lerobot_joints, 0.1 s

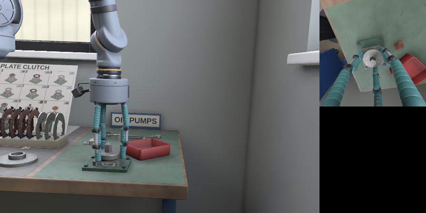R joints 22 11 41 122 -6 19 23, 471 -230 898, 0 -1 -100, 86 51 0, 62. Torso joints 836. Base. Camera -308 -371 1129, 99 1 -13, 1 -100 4
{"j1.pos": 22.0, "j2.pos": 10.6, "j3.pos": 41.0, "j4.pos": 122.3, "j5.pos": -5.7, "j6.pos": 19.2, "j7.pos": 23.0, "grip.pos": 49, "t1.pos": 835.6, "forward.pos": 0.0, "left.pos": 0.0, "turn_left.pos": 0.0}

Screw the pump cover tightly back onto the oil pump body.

{"j1.pos": 18.2, "j2.pos": 16.6, "j3.pos": 41.3, "j4.pos": 121.5, "j5.pos": -4.3, "j6.pos": 19.9, "j7.pos": 46.0, "grip.pos": 42, "t1.pos": 835.7, "forward.pos": 0.0, "left.pos": 0.1, "turn_left.pos": 0.0}
